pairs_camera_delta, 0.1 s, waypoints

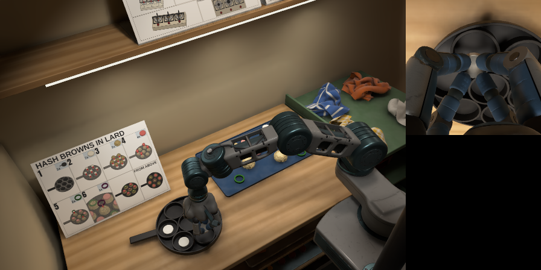R 1 304 1103, 10 75 66, -95 -13 28, 17, tips 0 -18 157, 18 0 158, 0 18 158, -18 0 158. Base. Camera 1024, -9 -75 -66

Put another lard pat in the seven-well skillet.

position x=+0 y=+3 z=+0 rotation rx=-0.1 ry=-0.5 rz=-0.3 grip=-15 thumb thumb_x=+0 thumb_y=+5 thumb_z=-2 index index_x=-6 index_y=+0 index_z=-3 middle middle_x=+0 middle_y=-6 middle_z=-3 ring ring_x=+6 ring_y=+0 ring_z=-3
